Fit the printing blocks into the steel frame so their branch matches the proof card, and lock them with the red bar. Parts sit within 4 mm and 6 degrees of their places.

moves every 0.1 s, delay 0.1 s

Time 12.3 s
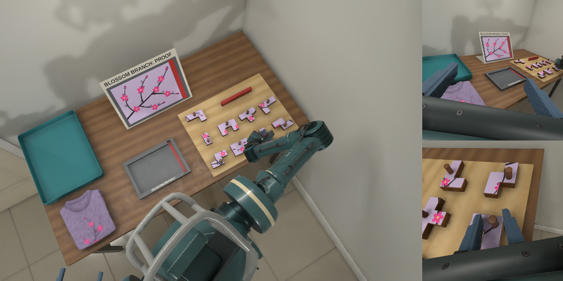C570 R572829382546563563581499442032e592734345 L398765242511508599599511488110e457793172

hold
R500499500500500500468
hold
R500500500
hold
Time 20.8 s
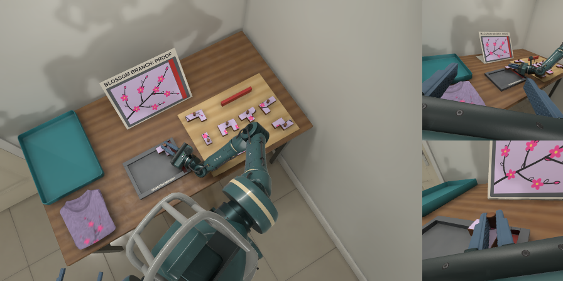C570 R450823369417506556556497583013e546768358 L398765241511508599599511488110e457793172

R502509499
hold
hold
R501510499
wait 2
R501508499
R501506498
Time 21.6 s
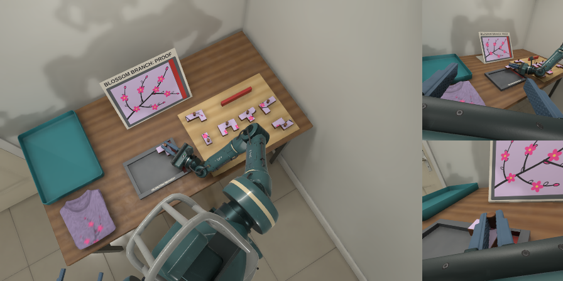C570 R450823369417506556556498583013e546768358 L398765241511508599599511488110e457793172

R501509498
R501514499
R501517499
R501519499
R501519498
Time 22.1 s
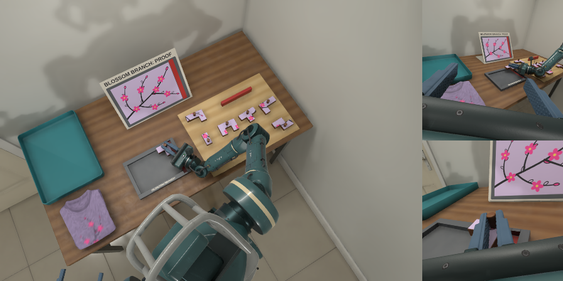C570 R450824369417507556556498583013e546768358 L398765241511508599599511488110e458793172

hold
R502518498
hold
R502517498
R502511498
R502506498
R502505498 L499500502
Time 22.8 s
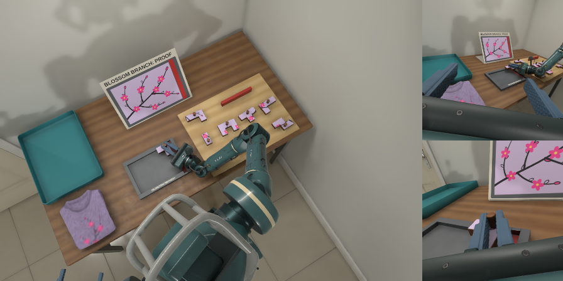C570 R450823369417507555555498583013e547768358 L398765241511508599599511488110e457793172

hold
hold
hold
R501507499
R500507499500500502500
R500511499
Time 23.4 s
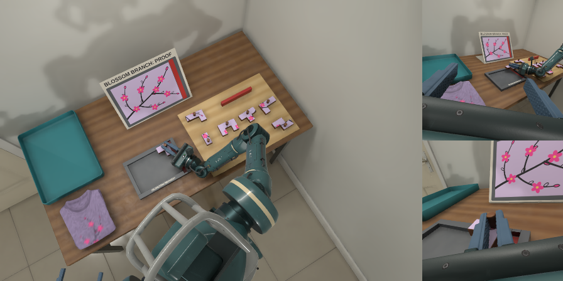C570 R450823369417505555555498583013e547768358 L398765241511508599599511488110e457793172

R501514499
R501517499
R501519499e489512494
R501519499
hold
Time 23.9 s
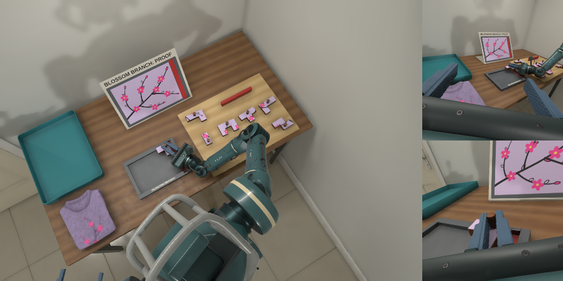C570 R450824369417508555555498583013e546767358 L398765241511508599599511488110e458793172

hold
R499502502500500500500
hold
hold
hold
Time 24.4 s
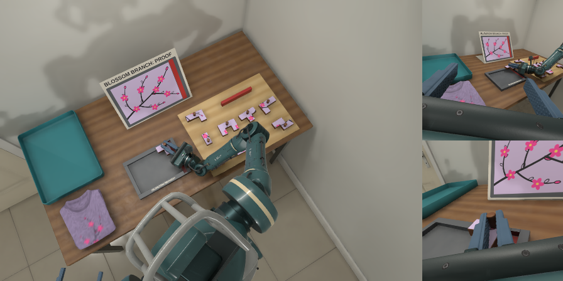C570 R449824370417509555555498583013e546767358 L398765242511508599599511488110e457793172

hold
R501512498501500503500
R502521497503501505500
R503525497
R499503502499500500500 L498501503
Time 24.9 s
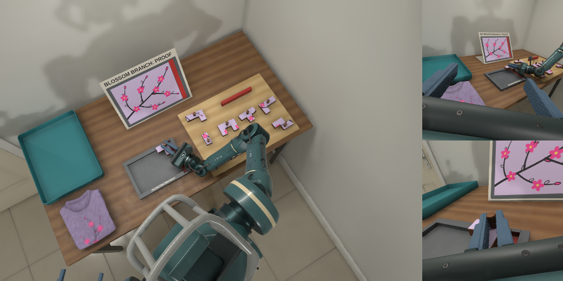C570 R449824370417509555555498583013e546767358 L398765241511508599599511488110e458793172

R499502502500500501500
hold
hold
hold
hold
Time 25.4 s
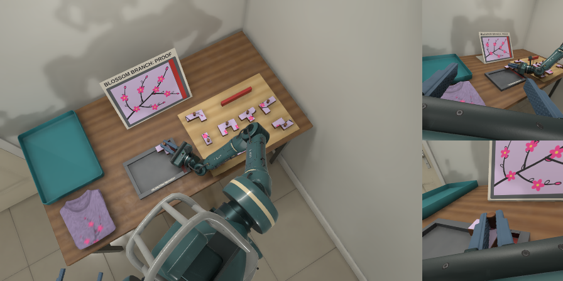C570 R449824371417509555555498584013e546767358 L398765242511508599599511488110e457793172

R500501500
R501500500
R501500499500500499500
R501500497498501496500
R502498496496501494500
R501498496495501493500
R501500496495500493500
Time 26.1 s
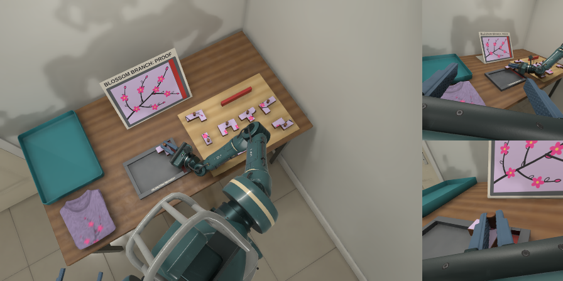C570 R450823369418516555556498583013e548765359 L398765242511508599599511488110e457793172

R500501498495500493500
R499502499495500493500
R499504498495500493500
R499507499496500493500
R499511500497500494500
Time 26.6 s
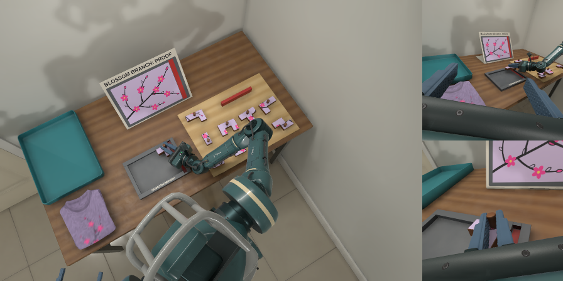C570 R449825368422531553556498583013e548762361 L398765242511508599599511488110e457793172

R499511500498500496500
R500506500
R500502500499500500500
hold
hold
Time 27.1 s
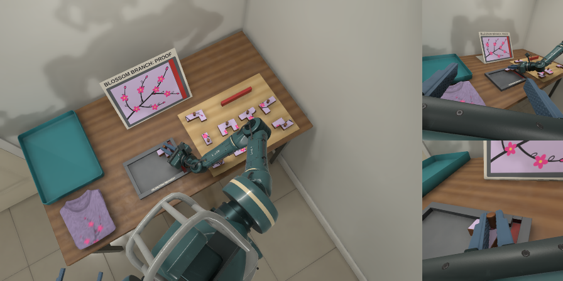C570 R449828368423537552556498583013e547762361 L398765242511508599599511488110e457793172

R502501499499500499508
R503502498499500497500
R503503498498500496500
R503503498497500495500
R504505497496499494500e498491504
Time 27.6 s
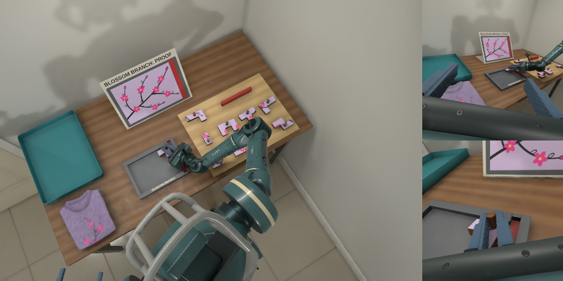C570 R450829368425541552556498583013e548761361 L398765242511508599599511488110e457793172

R504506497496499494500
R504507497496500494508
R504507496496500493500
R503506497497500494500
R503506497497500495500
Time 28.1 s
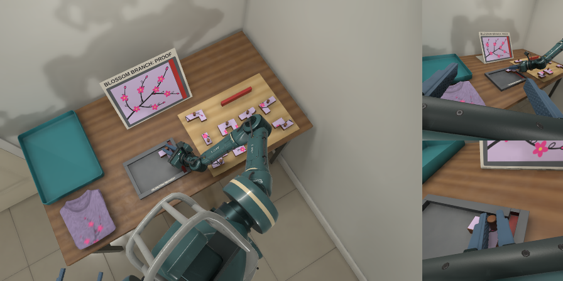C570 R451830367429550549556498583014e547758363 L398765242511508599599511488110e457793172

R502505498
hold
hold
R500501500500500499490
R500499501500500500500
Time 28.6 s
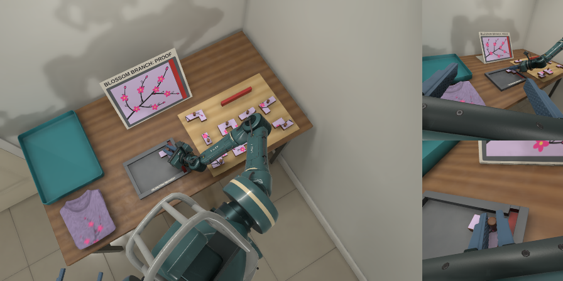C570 R452830366430553548556498583013e546757363 L398765242511508599599511488110e457793172

R499498503
R497498505
R495499507500499500500
R495500508500498500500
R496500506
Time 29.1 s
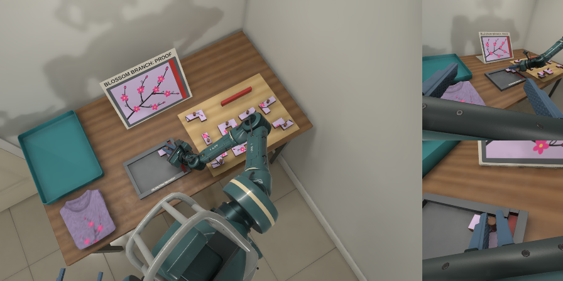C570 R450830369430553548555498583013e546756363 L398765242511508599599511488110e457793172

R498501503
R499502501
hold
R500501500
hold
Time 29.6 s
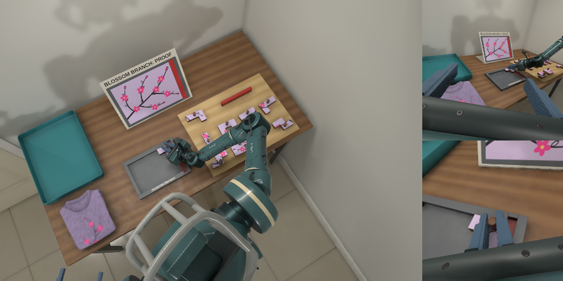C570 R450830370429553547555499584013e546756363 L398765242511508599599511488110e457793172

hold
R500501500500500500510
R500501500500500500508
hold
R500501500
R500496500
R500486500
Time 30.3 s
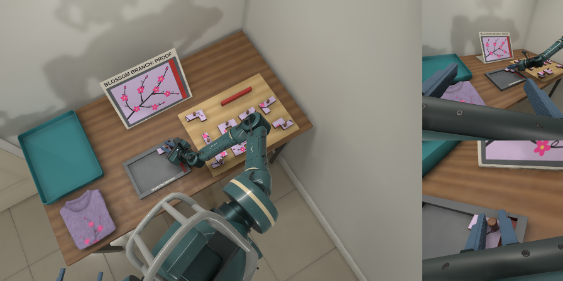C570 R450830370429553547555499584021e546756363 L398765242511508599599511488110e457793172

R502475501
R506469502500501500500
R515474505500502500503
R528484509500504499500
R539493513499506498500
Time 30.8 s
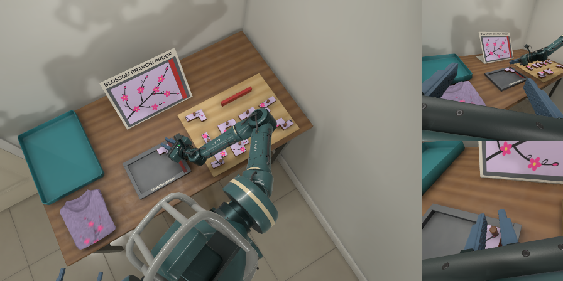C570 R455818371430553549557499582024e555748364 L398765242511508599599511488110e457793172

R547498515498508499500
R550499516498508499500
R552499516499508498500e538483486
R551500516499508498504
R551500517498508498500
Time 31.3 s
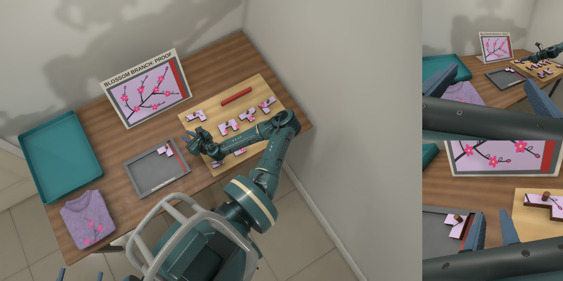C570 R481816379440557556568499573024e576740357 L398765242511508599599511488110e457793172

R552500517498508498505
R551499516498508499500
R551499516498508499500
R551499517498508498500
R548502517499507498503
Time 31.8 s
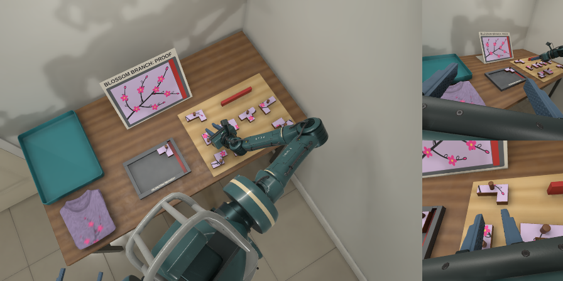C570 R509816388450560562578500562029e593732344 L398765242511508599599511488110e458793172

R541507516499507499500
R528511513499505499500
R513514510499503500500
R504512506
R500506503
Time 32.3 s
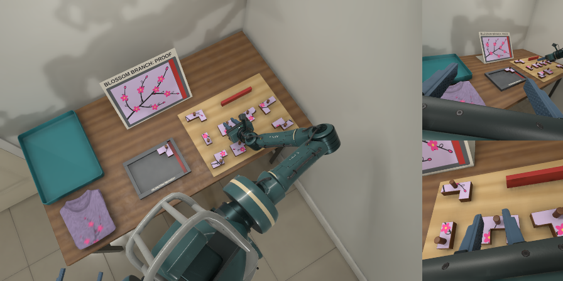C570 R525821394457562565583500555032e595730341 L398765242511508599599511488110e458793172

hold
hold
R497509503
R495517506
R495518507499500499500
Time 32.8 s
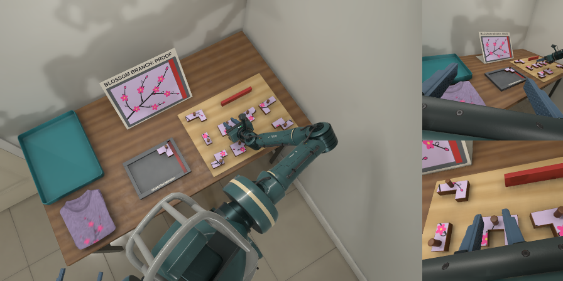C570 R524824396457562566584500555032e592733345 L398765242511508599599511488110e458793172

R497515505
R498509502500500500500
hold
hold
R501500500500500500468
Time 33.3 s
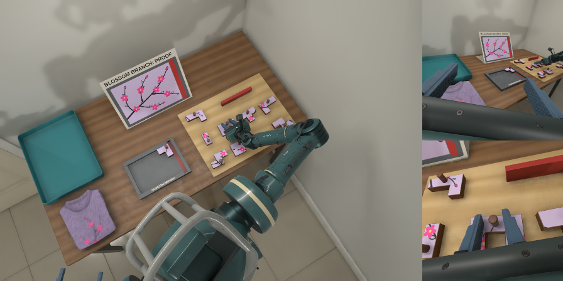C570 R523829397457563565584499555032e589735347 L398765242511508599599511488110e457793172

hold
hold
hold
hold
hold
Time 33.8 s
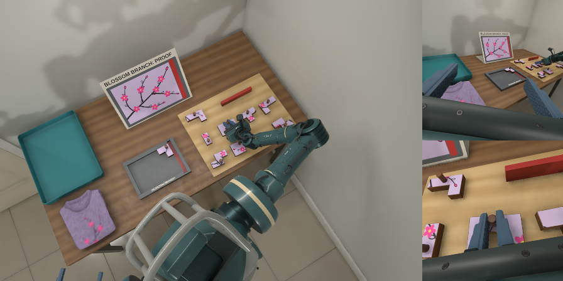C570 R523829397457563565583500555013e589735347 L398765242511508599599511488110e457793172

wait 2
R500490500
R500479500
R498471499 L500500500
R494469497
R484477492
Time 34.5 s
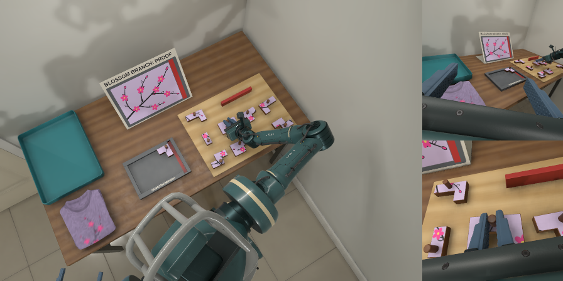C570 R522820397458563565584500555013e595730342 L398765242511508599599511488110e458793172

R473487487500499500500
R462495483
R455499480500499500500
R452499478e469515527
R452499477500499500500
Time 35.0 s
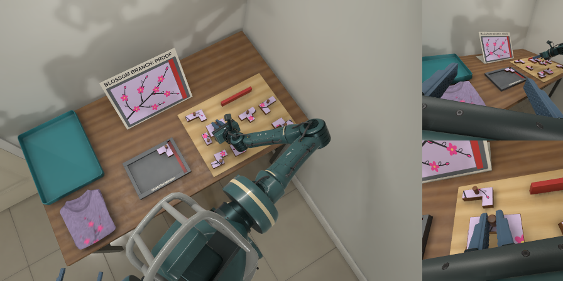C570 R504815389457563564583500556013e585736351 L398765242511508599599511488110e457793172

R452498478
R452501477500499500500
R452500478
R453499478500499500500
R453499477
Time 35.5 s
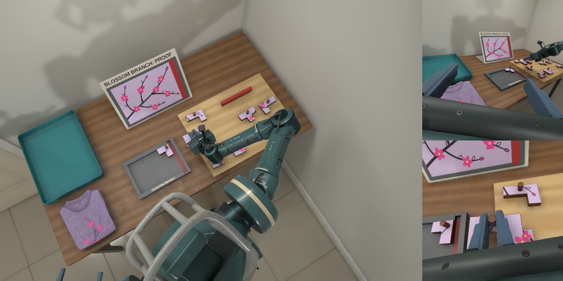C570 R478815377456563564582499557013e562745363 L398765242511508599599511488110e457793172

R452500477500499501500
R452500477e447514506
R452499478499499500500e446509503
R452499478
R452499478500499500500
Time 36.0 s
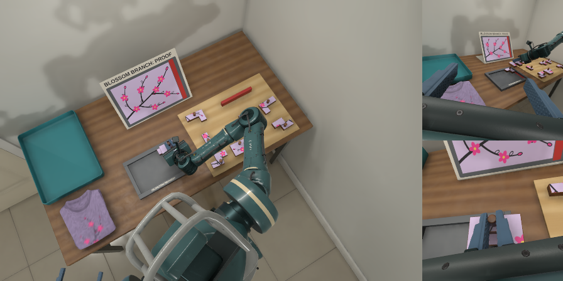C570 R451814365455563563581499559013e533752365 L398765242511508599599511488110e457793172

R453499477
R454499478500499500500
R456500479500498500500
R461503481
R471511486
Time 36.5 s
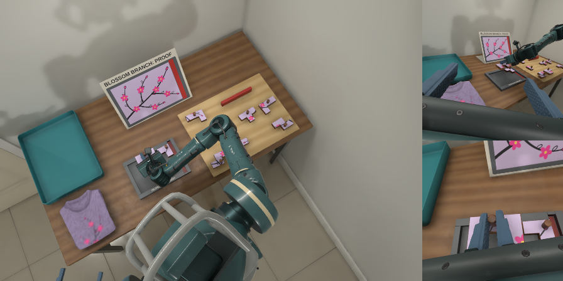C570 R426814354454562563580498560013e509757358 L398765242511508599599511488110e457793172

R483519491
R493521497
R498518499
R500510500
hold
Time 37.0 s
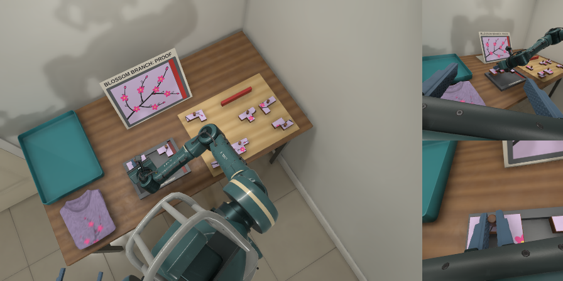C570 R419823351453562563580499561013e504762354 L398765242511508599599511488110e457793172

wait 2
R500500500
R500501500
R500505500
R500508500
R500508500
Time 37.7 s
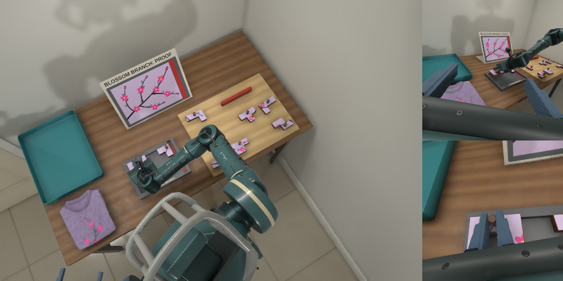C570 R419825351453562563579499561013e504763353 L398765242511508599599511488110e457793172

R500507500
R498507500
R497507501
R498505501
R500504500
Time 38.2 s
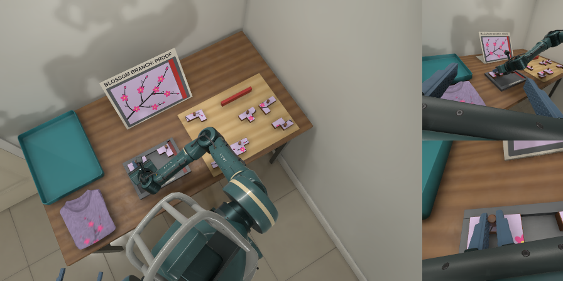C570 R419829351453562563580499561013e503765352 L398765242511508599599511488110e457793172

R500502500
hold
hold
R500500500500500500510
R500500500500500500508
hold
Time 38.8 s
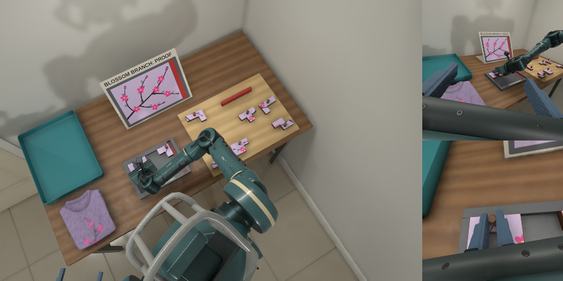C570 R418830351453562563579499561020e503765352 L398765242511508599599511488110e457793172

hold
R500495501
R500485500
R502476501500501500500
R506471502500502500500e503483510
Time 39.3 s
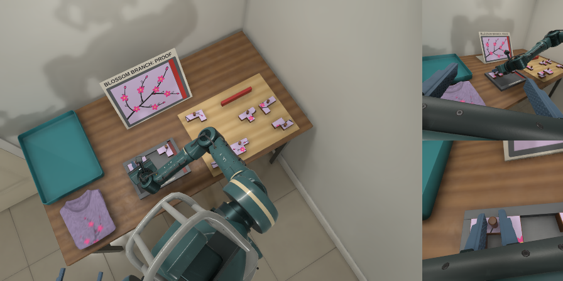C570 R419825351453562563580499561021e504763354 L398765242511508599599511488110e457793172

R516475507500504500500
R528486513500508500500
R539495519500512500503
R546498522500514500500
R549499523500515500500
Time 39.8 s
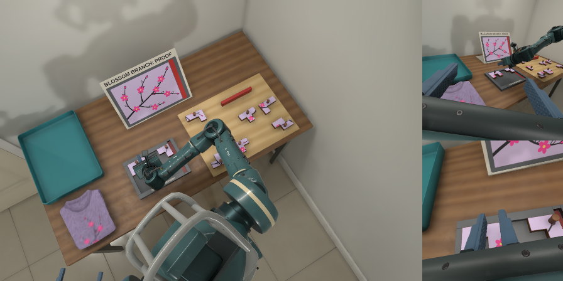C570 R433816358463562569587499549024e515759360 L398765242511508599599511488110e458793172

R549500523500515500500
R550500523500515500500
R550500522500515500500
R549500522500515499500e530495505
R549500523500515499503e530493504
